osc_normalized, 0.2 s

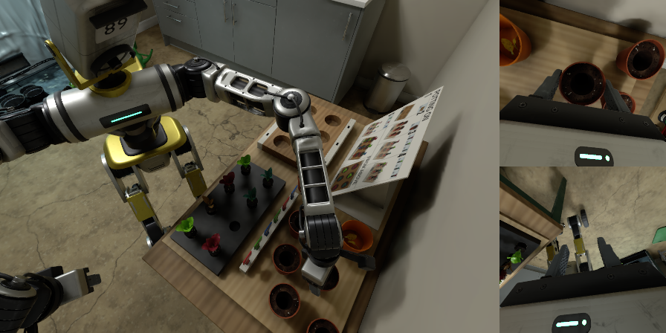R 404 -220 174, -34 2 -94, -6 -100 0, 54. L 629 276 101, 24 11 -97, 44 -90 0, 76. Base. Camera 669 50 748, -52 28 -81, 48 88 0

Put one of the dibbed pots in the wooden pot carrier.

[0.000, 0.000, 0.000, 0.000, 0.000, 0.000, 0.03, -0.168, 0.135, 0.160, 0.000, 0.000, 0.000, -0.31, 0.000, 0.000, 0.000]
